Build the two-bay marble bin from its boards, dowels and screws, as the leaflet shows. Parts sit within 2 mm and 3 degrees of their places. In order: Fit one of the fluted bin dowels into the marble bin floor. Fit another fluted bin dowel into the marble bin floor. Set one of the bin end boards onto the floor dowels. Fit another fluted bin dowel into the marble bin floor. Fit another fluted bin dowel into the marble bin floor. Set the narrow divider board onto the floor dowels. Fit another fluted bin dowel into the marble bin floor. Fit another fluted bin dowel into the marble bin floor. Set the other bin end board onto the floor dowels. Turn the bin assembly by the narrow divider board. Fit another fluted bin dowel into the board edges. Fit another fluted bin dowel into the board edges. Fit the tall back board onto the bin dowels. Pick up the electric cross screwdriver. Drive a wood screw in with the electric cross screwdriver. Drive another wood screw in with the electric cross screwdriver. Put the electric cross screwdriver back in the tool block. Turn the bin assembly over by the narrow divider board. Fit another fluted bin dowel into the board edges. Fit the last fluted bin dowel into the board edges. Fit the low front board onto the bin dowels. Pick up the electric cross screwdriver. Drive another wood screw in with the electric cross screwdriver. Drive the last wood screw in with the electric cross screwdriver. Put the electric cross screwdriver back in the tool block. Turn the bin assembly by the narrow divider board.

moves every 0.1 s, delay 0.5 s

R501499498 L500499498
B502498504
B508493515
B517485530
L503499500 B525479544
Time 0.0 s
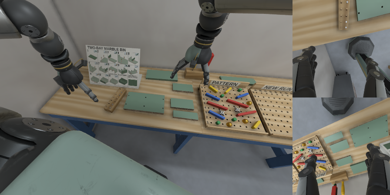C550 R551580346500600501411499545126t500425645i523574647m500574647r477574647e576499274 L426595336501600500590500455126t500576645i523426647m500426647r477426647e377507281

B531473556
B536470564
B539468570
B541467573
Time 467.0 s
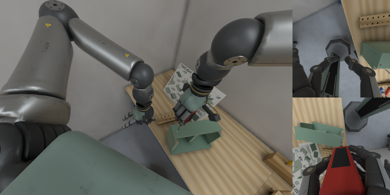C550 R541597306498600498409498458036t500475644i523527646m500529645r477510643e599503264 L498630314500600500600500506017t500518645i523397629m500484647r477398629e438526342

R500502498501500500500
R499505498
R498506497
R498505497501500499500
R499504498
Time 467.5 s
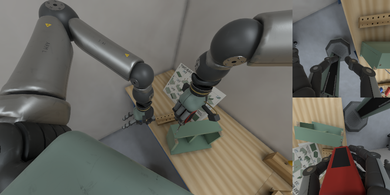C550 R541597306498600498409498458036t500475644i523527646m500529645r477510643e599503264 L498630314500600500600500506017t500518645i523397629m500484647r477398629e438526342

R500502498
R500500498
hold
hold
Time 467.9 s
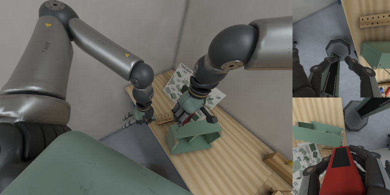C550 R540599306498600499409498458036t500475644i523527646m500529645r477510643e599504265 L498630314500600500600500506017t500518645i523397629m500484647r477398629e438526342

R500500498
R500502498
R500503498
R500503498
R500503499
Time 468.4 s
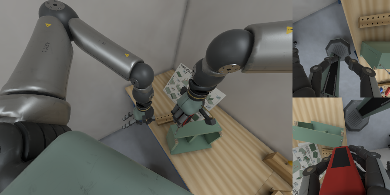C550 R540601306499600500409499458036t500475644i523527646m500529645r477510643e598505266 L498630314500600500600500506017t500518645i523397629m500484647r477398629e438526342

R500503499
R500503498
R500504498
R500504498
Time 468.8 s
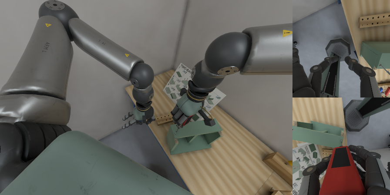C550 R540603305499600500409499458036t500475644i523527646m500529645r477510643e599506266 L498630314500600500600500506017t500518645i523397629m500484647r477398629e438526342

R500503499
R500503499m500485497r500491496
R500503498
R500504498
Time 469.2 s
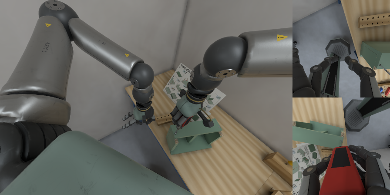C550 R540605305499600500409499458036t500475644i523527646m500529645r477510643e599507267 L498630314500600500600500506017t500518645i523397629m500484647r477398629e438526342

R500503498
R500498498
hold
hold
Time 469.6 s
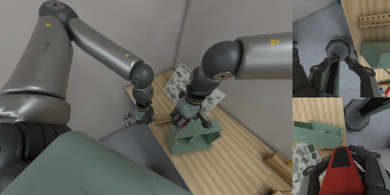C550 R540607305499600500409499458036t500475644i523527646m500529646r477510643e599508268 L498630314500600500600500506017t500518645i523397629m500484647r477398629e438526342

hold
hold
hold
R500499499
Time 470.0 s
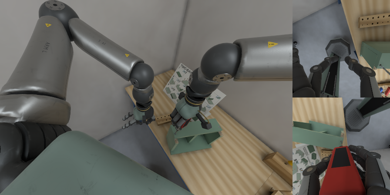C550 R540607305499600500409499458036t500475644i523527646m500529646r477510643e599508269 L498630314500600500600500506017t500518645i523397629m500484647r477398629e438526342

R500501499
R500504499
R500506499
R500507498
R501508498
R501508498
